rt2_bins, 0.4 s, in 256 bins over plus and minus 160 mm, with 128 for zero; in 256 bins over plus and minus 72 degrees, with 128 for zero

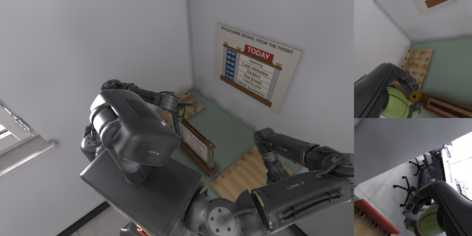R 335 -332 139, -38 5 -92, -32 -95 8, 13, tips 15 33 124, 24 61 125, 6 60 125, -10 40 66, -21 39 60. L 427 150 251, 0 0 -100, -91 -42 0, 20, tips 16 -29 123, 24 -64 125, 6 -65 124, -10 -40 65, -21 -40 59. Base. Camera -80 -245 939, 52 44 -73, 53 -84 -12

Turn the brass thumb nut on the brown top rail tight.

0 127 129 129 128 128 128 221 128 128 128 128 128 128 128 128 128 128 128 128 128 128 128 127 131 127 128 129 52 244 127 126 128 128 129 128 128 129 128 128 128 126 129 127 127 128 128 128
